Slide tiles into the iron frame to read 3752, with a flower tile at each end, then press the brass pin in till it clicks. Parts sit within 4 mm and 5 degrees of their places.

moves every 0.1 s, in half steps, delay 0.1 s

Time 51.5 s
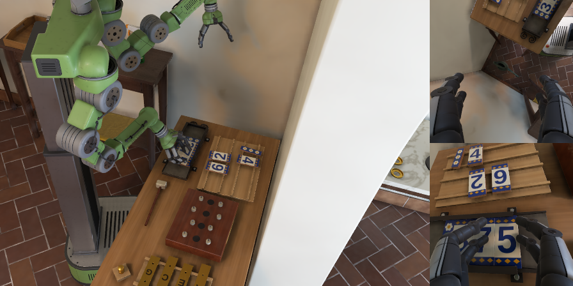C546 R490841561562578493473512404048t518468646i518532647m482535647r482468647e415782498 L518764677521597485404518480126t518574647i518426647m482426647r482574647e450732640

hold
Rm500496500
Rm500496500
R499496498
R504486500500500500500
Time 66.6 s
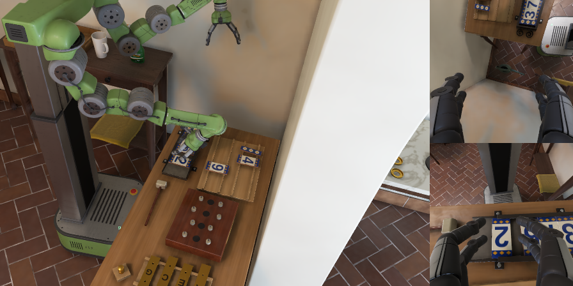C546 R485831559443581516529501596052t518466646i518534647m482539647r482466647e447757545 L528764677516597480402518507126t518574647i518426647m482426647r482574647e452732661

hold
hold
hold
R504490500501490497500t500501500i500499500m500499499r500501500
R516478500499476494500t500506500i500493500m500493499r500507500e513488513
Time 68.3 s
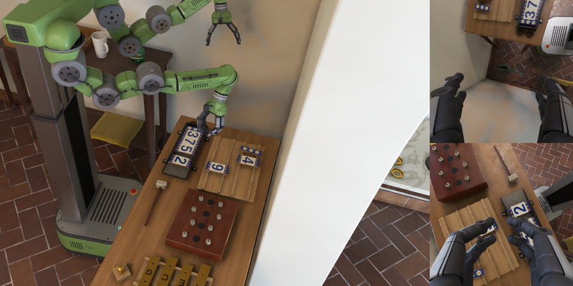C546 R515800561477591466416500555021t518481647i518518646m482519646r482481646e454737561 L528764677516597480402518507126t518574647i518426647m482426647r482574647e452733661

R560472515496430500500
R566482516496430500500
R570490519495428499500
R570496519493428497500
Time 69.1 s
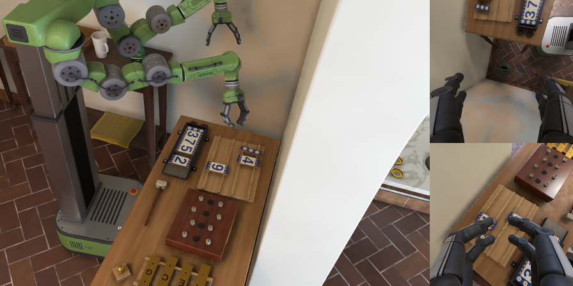C546 R545793568520587455409499458024t518480647i518520647m482520646r482480646e459734569 L528764677516597480402518507126t518574647i518426647m482426647r482574647e452733661

R564502529487432487500
R564500529488432484500
R559502528490438483500
R548502522494448483500
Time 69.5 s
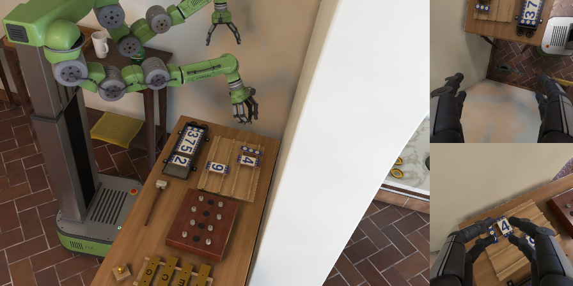C546 R560793575547580463440499420024t518480647i518520647m482520646r482480646e457740570 L528764678516597480402518507126t518574647i518426647m482426647r482574647e452733661

R533502515496462486500
R518500510498476489500
R507500503
R499498498501496497500
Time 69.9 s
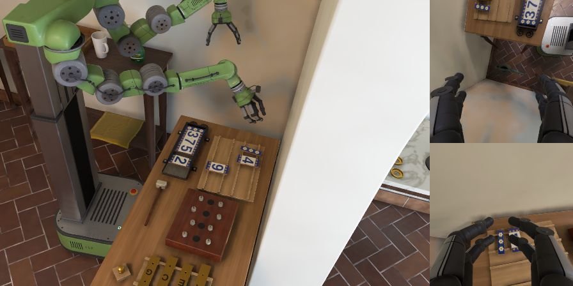C546 R568793580563574476465499406024t518480647i518520647m482520646r482480646e456745568 L528764677516597480402518507126t518574647i518426647m482426647r482574647e452733661

R496500498
hold
R496500498
R496506498e504504500 L496504498e505506501
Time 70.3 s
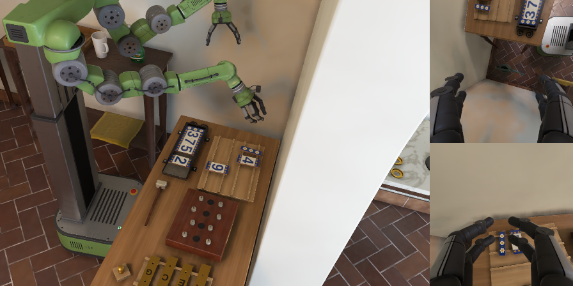C546 R569793580564573477467500406024t518480647i518520647m482520646r482480646e455746567 L528764678516597480402518507126t518574647i518426647m482426647r482574647e452733661

R496516498e504514500 L496516498e505518501
R496528498e504528500 L496530498e505532501
R496540498e504538500 L499540498e505542501
R496550498e504544500 L499550498e503550501
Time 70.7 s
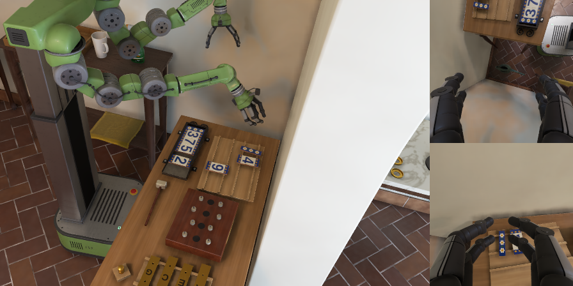C546 R569798580564573477467500406024t518480647i518520647m482520646r482480646e455749567 L528768677516597480402518507126t518574647i518426647m482426647r482574647e452736661

R496552498e504546500 L496552498e503552501
R496550498e504546500 L496550498e503552501
R496548498e505546501 L496546498e504550502
R496544498e505544501 L496544498e505548501
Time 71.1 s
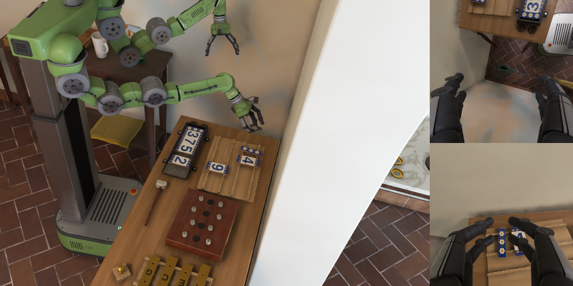C546 R569809580564573477467500406024t518480647i518520647m482520646r482480646e455759567 L528780678516597480402518507126t518574647i518426647m482426647r482574647e452747661

R496542498e504544500 L496542498e503546501
R496540498e504542500 L496542498e503544501
R496542498e504540500 L496540498e503544501
R497542499e505540501 L496542498e505546501
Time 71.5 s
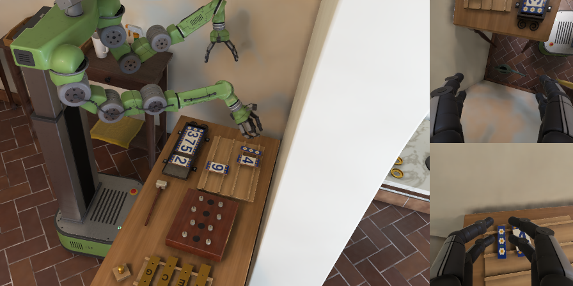C546 R569819580564573477467500406024t518480647i518520647m482520646r482480646e455769567 L528789677516597480402518507126t518574647i518426647m482426647r482574647e452756661

R497542499e505542501 L497544499e505546501
R496544498e503544501 L497544499e504546502
R496540498e503542501 L497540499e503544501
R496540498e504540500 L498538497e503542501
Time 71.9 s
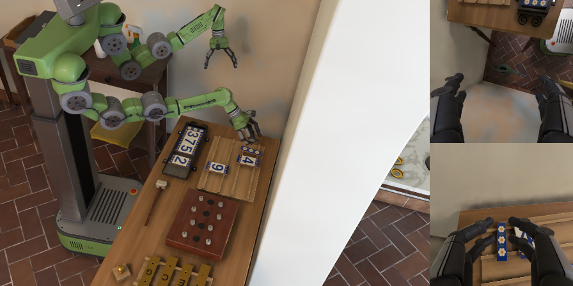C546 R569828580564573477467500406024t518480647i518520647m482520646r482480646e455778567 L528798678516597480402518507126t518574647i518426647m482426647r482574647e452766661

R496532498e504536500 L498532497e504536500
R496522498e505532501 L496522498e505528501
L496510498
R497500499
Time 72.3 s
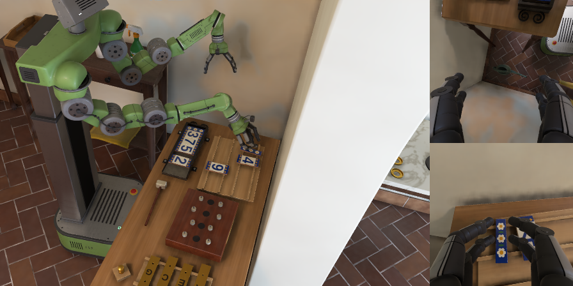C546 R569835580564573477467500406024t518480647i518520647m482520646r482480646e455786567 L528805677516597480402518507126t518574647i518426647m482426647r482574647e452773661

hold
hold
hold
R499516498
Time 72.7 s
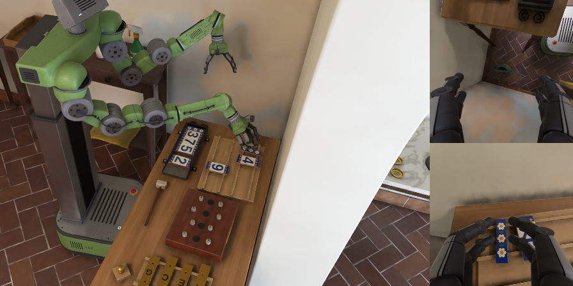C546 R569835580564573477467500406024t518480647i518520647m482520646r482480646e455787567 L528805677516597480402518507126t518574647i518426647m482426647r482574647e452774661

R499532498
R496538498
R496530498
R496518498
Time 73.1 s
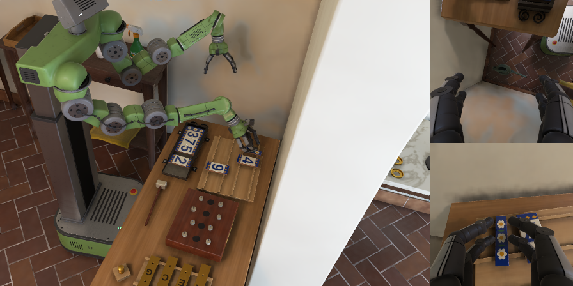C546 R569841580564573477466500406024t518480647i518520647m482520646r482480646e456788567 L528805677516597480402518507126t518574647i518426647m482426647r482574647e452774661

hold
hold
hold
Rm500491500r500509500
Rm500480492r500520492
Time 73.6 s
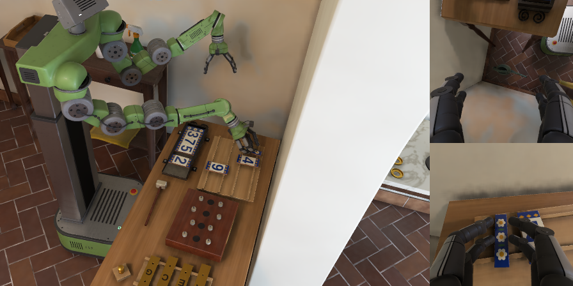C546 R569842580564573477467500406024t518480647i518520647m482520646r482480646e456789567 L528805677516597480402518507126t518574647i518426647m482426647r482574647e452774661

Rm500480492r500520492
Rm500481491r500519491
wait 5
R492484495
R483470491
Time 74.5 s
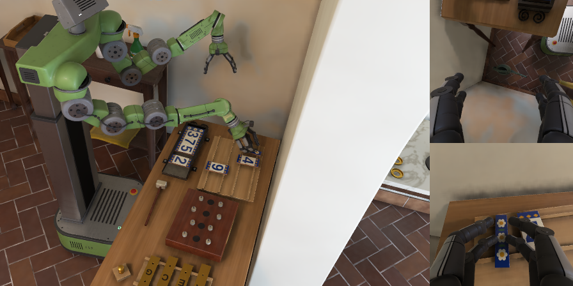C546 R569842580564573477467500406024t518480647i518520647m482515646r482485646e456789567 L528805677516597480402518507126t518574647i518426647m482426647r482574647e452774661

R460456480500498500500
R434458467
R410472456
R397486450500498500500
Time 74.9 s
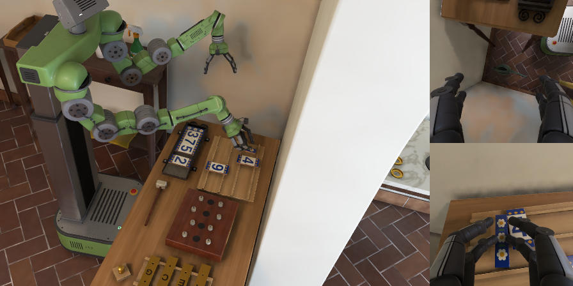C546 R559834575565573478468500405024t518480647i518520647m482515646r482485646e448794564 L528805677516597480402517507126t518574647i518426647m482426647r482574647e452774661

R392498448
R392500448
R393500445
R393500445500500500500
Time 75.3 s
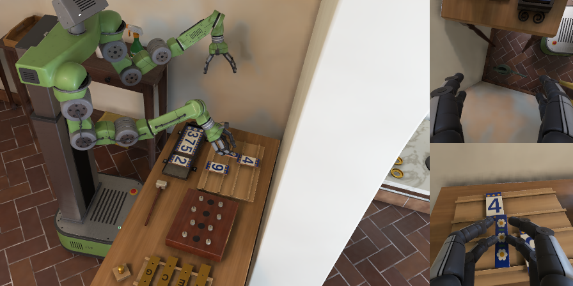C546 R537834565565573479469501405024t518480647i518520647m482515646r482485646e428805555 L528805677516597480402517507126t518574647i518426647m482426647r482574647e452774661

R391500447 L497498499
R392500448498498501500
R391500447
R391500447e400518469
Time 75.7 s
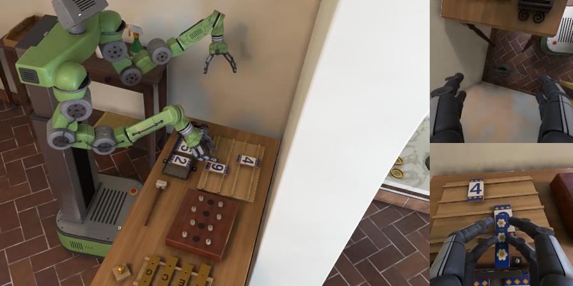C546 R515834554566573480470501404024t518480647i518520647m482515646r482485646e406811547 L528805677516597480402518507126t518574647i518426647m482426647r482574647e452774661

R391500447501500502500
R395502446
R403506451498500501500
R414514458498500501500
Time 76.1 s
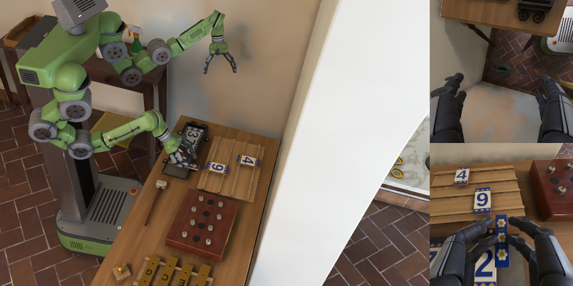C546 R494834544566573481471501404024t518480647i518520647m482515646r482485646e384813541 L528805677516597480402518507126t518574647i518426647m482426647r482574647e453774661

R438518470
R463518480
R483512491
hold
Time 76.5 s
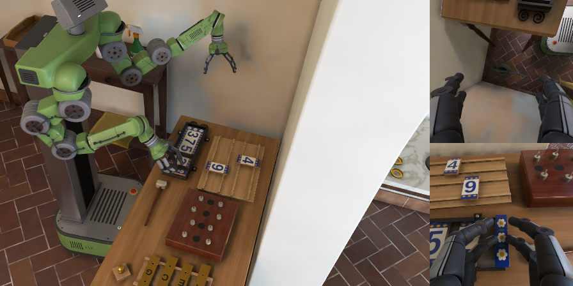C546 R483837538565573481471501404024t518480647i518520647m482515646r482485646e369813539 L528805677516597480402518507126t518574647i518426647m482426647r482574647e453774661

hold
hold
R499510503498498501500e502512499 Le500498500
R501520509498496501500
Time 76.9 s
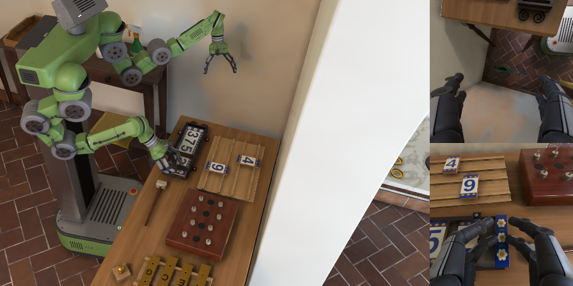C546 R483838539565573481471500404024t518480647i518520647m482515646r482485646e368813539 L528805677516597480402518507126t518574647i518426647m482426647r482574647e453774661

R502524515
R504518519
R505512525
R508506533
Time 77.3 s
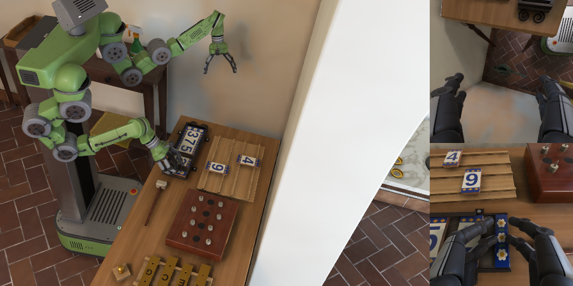C546 R484842542565573481473499404024t518480647i518520647m482515646r482485646e369815538 L528805677516597480402518507126t518574647i518426647m482426647r482574647e452774661

R510504543
R510504548
R509504542
R507502531
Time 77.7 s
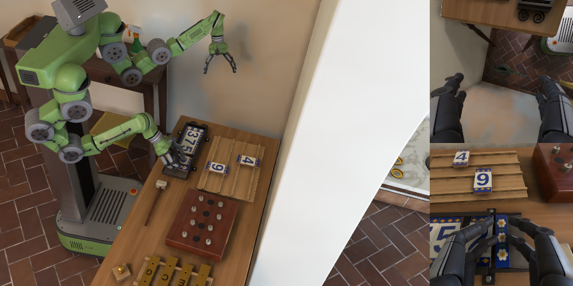C546 R486842551565573481473499404024t518480647i518520647m482515646r482486645e374816537 L528805677516597480402518507126t518574647i518426647m482426647r482574647e452774661

R503502517
hold
hold
hold
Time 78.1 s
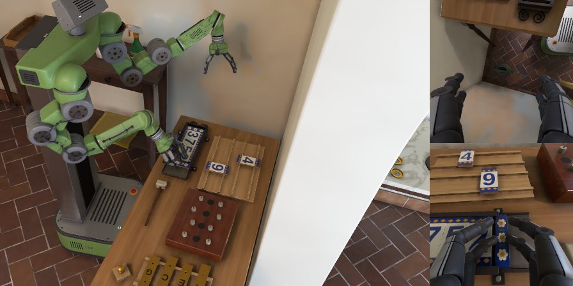C546 R487842554565573481473499404024t518480647i518520647m482515646r482486646e377816538 L528805677516597480402518507126t518574647i518426647m482426647r482574647e452774661

Rt500497500i500503500m500512500r500488500
Rm500510499r500490499
Rt500498500m500510498r500490498
Rm500508500r500487500
Rm500502501r500483502
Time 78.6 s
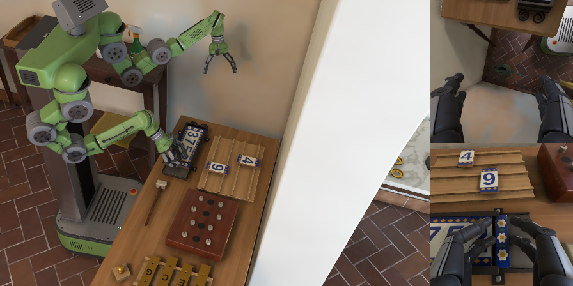C546 R487842554565573481473499404030t518477647i518523647m482524644r482481643e377816538 L528805677516597480402518507126t518574647i518426647m482426647r482574647e452774661

Rm500499501r500483504
Rm500497501r500490504
Rr500498503
Rr500505503
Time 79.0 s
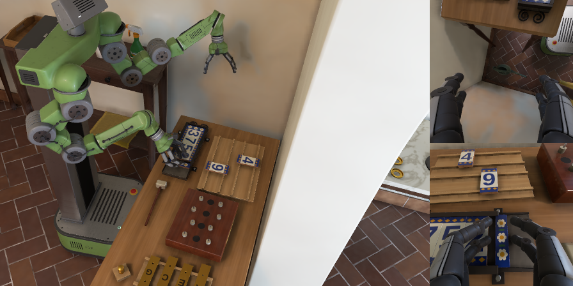C546 R487842554565573481473500404030t518477647i518523647m482524646r482473644e377816538 L528805677516597480402518507126t518574647i518426647m482426647r482574647e452774661

Rr500509503
Rr500509502
Rr500509501
R499500498499500498500r500501499
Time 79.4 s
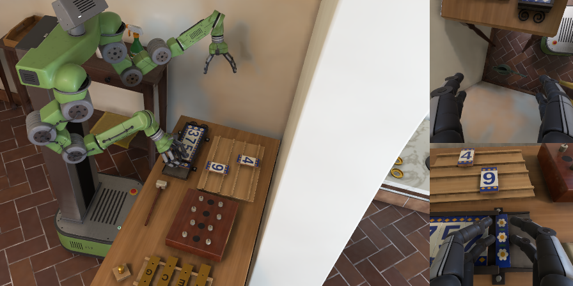C546 R487843554565574481473500404030t518477647i518523647m482523646r482481647e377816538 L528805677516597480402518507126t518574647i518426647m482426647r482574647e453774661

Rr500496499
Rr500494499
R498498497503500498500
R500498496510500497500r500497500
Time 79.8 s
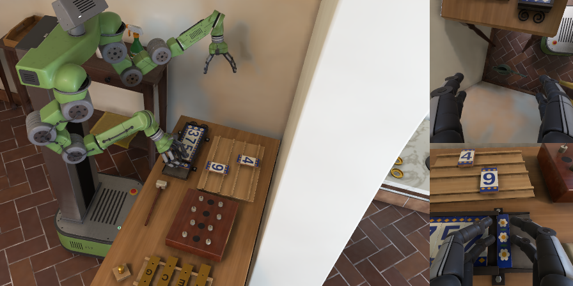C546 R487843554566573481473499404030t518477647i518523647m482523646r482480646e377817538 L528805677516597480402518507126t518574647i518426647m482426647r482574647e452774661

R501496495516500495500
R501494495519500493500m500499501
R500496496517500494500
R500498496514500496500
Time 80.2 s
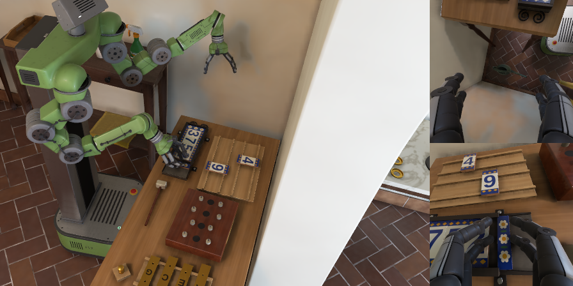C546 R487842553568572489473511404030t518477647i518523647m482523646r482478646e374817538 L528805677516597480402518507126t518574647i518426647m482426647r482574647e452774661

R501498497510500497500
R499498498508500498500
R499498503
R501498506503500498500
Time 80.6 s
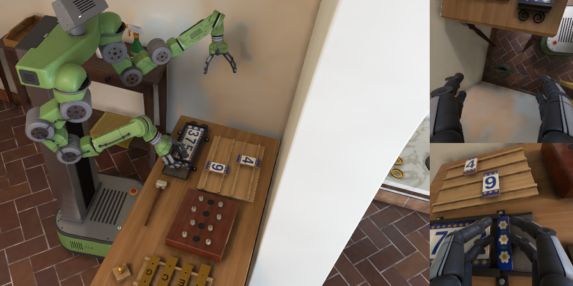C546 R488842553569572494473518405030t518477647i518523647m482523647r482477646e372818538 L528805677516597480402518507126t518574647i518426647m482426647r482574647e452774661

R504498514
R506498522
R505498525
R502500520
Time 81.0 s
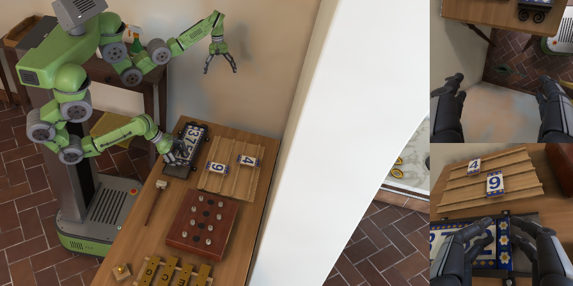C546 R489842557570571495473519406030t518477647i518523647m482523647r482477646e374818538 L528805677516597480402518507126t518574647i518426647m482426647r482574647e452774661

R502500511
R500500504m500498499
Rm500495498
R498500501m500493497
Rm500490497
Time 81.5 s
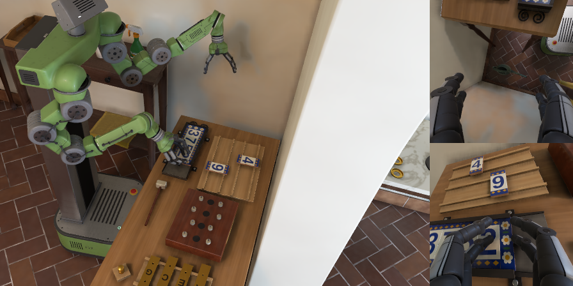C546 R490842559570571495473519405030t518477647i518523647m482525646r482477646e376818538 L528805677516597480402518507126t518574647i518426647m482426647r482574647e452774661

R498492501t500497500i500503500m500501500r500496500
R497476499e509504504
R505462485501502502500m500503501r500497500
R519452461499508503500
R531442439499514505500
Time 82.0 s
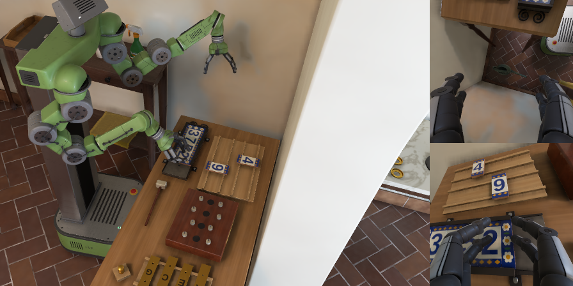C546 R490838558570572495473519406035t518474647i518525647m482525646r482474646e377819539 L528805677516597480402517507126t518574647i518426647m482426647r482574647e453774661

R536438425498516508500
R539438414498518508500
R538446405498520508500
R537458398497520507500
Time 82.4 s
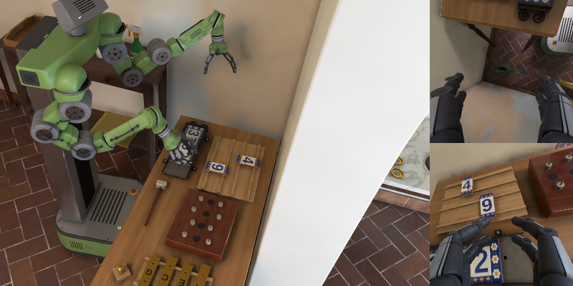C546 R497826543565575487462517409036t518474647i518526647m482526647r482474646e389814542 L528805677516597480402518507126t518574647i518426647m482426647r482574647e453774661

R534472393497520507500
R529486389499520505500
R524494388498520504500
R515498386498520504500
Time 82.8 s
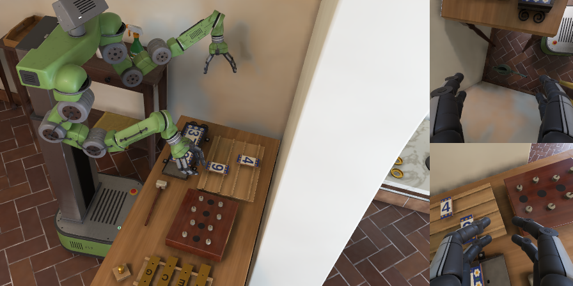C546 R505819521558578477449513415036t518474647i518526647m482526647r482474646e402809541 L528805677516597480402518507126t518574647i518426647m482426647r482574647e452774661

R510498384498520504500
R501498385497520502500
R494500385497522502500
R483500386497522502500
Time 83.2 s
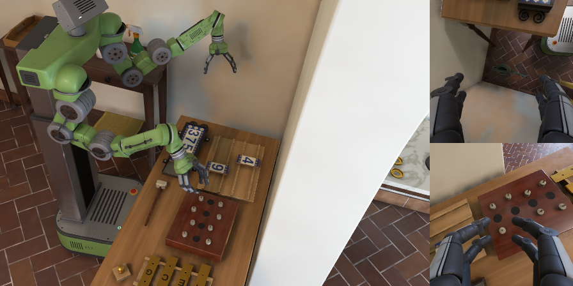C546 R507819497552579469438511423036t518474647i518526647m482526647r482474646e410807536 L528805677516597480402518507126t518574647i518426647m482426647r482574647e452774661

R474500387496522500500
R463500392494522501500
R453502395494522501500
R445500400496522500500
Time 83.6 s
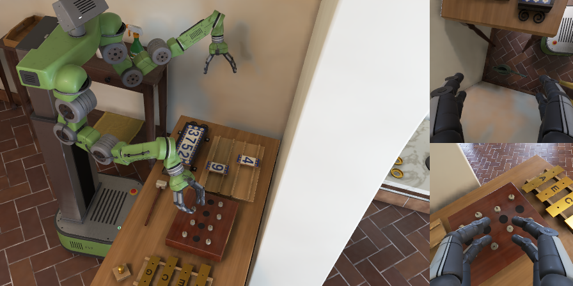C546 R502819474546579459426508433036t518474647i518526647m482526647r482474646e413806529 L528805677516597480402518507126t518574647i518426647m482426647r482574647e452774661

R437498403495522499500
R429500409493522500500
R423502415493522500500
R418500421493520500500
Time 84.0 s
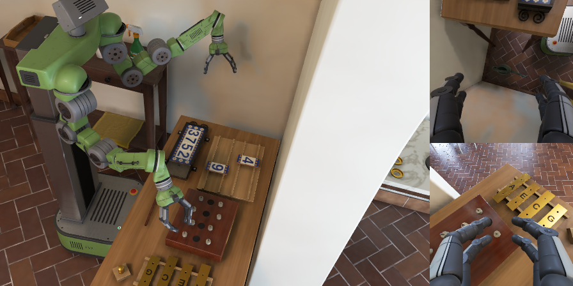C546 R490819453539578450417506445036t518474647i518526647m482526647r482474646e411807525 L528805677516597480402518507126t518574647i518426647m482426647r482574647e452774661

R411500425491520501500
R407504430491520501500
R407512435491520501500
R407524442491518501500
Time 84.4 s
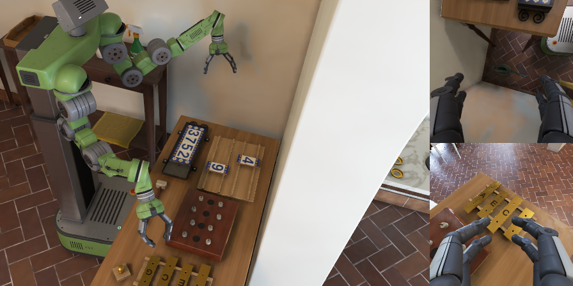C546 R472820437531575441410504457036t518474647i518526647m482526647r482474646e405809523 L528805677516597480402518507126t518574647i518426647m482426647r482574647e452774661

R405536447490518499500
R411544453490518499500
R420546460491518501500
R436538471492514502500
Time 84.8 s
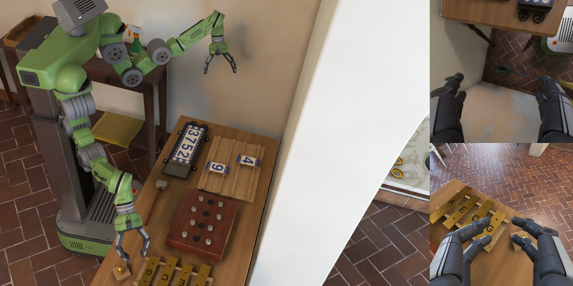C546 R453826425524571433405502469036t518474647i518526647m482526647r482474646e399814525 L528805677516597480402518507126t518574647i518426647m482426647r482574647e452774661

R455526480494508501500
R475512489496504500500
hold
hold
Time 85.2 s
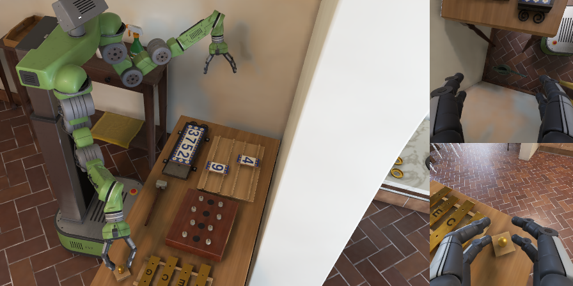C546 R443832421519568429403500475036t518474647i518526647m482526647r482474646e396817528 L528805677516597480402518507126t518574647i518426647m482426647r482574647e452774661

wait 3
R498500501
hold
Re505518490
hold
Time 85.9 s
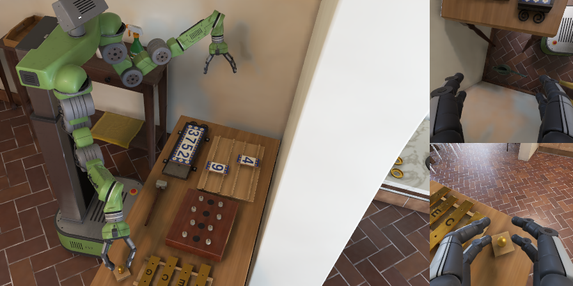C546 R443832421518568429403500475036t518474647i518526647m482526647r482474646e396818528 L528805677516597480402518507126t518574647i518426647m482426647r482574647e452774661

hold
R497510499e496492505
R497520502
R497528502
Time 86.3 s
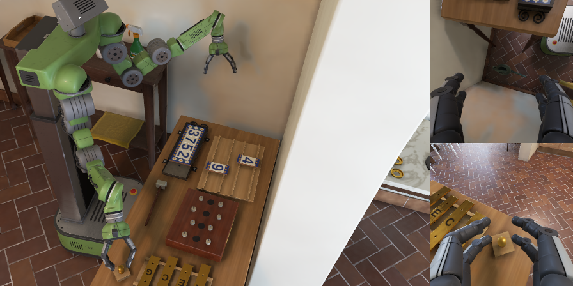C546 R443833421518568429403500475036t518474647i518526647m482526647r482474646e396818528 L528805677516597480402518507126t518574647i518426647m482426647r482574647e452774661

R498532501
R497524499
R498518501
R498510501
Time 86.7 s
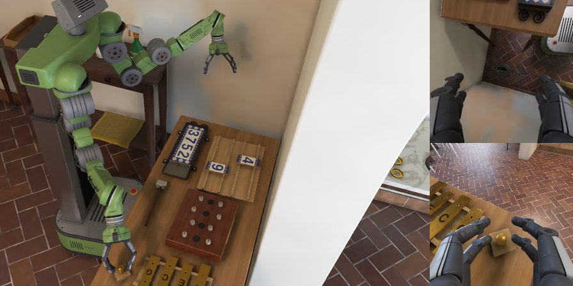C546 R442839421518568429403500475036t518474647i518526647m482526647r482474646e395819529 L528805677516597480402518507126t518574647i518426647m482426647r482574647e452774661

hold
hold
hold
Rm500489501r500511501
Rm500480493r500520493
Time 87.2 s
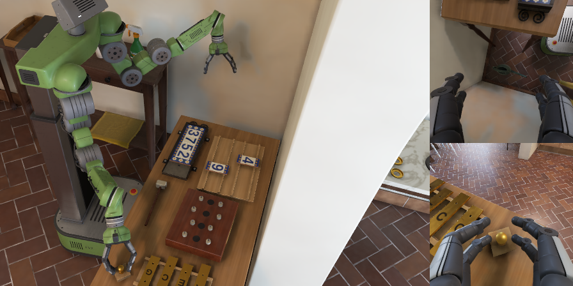C546 R443840421518568429403500475036t518474647i518526647m482526647r482474646e394820530 L528805677516597480402518507126t518574647i518426647m482426647r482574647e452774661

Rm500480493r500520493
Rm500480492r500519492
R497498499m500481491r500519491
hold
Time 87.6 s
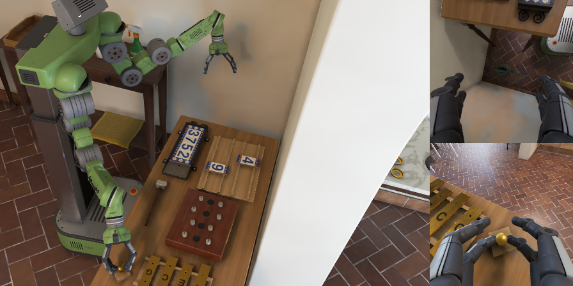C546 R443840421518568429403500475036t518474647i518526647m482516645r482484645e394820530 L528805677516597480402518507126t518574647i518426647m482426647r482574647e452774661

hold
hold
hold
R500486500
R504472502
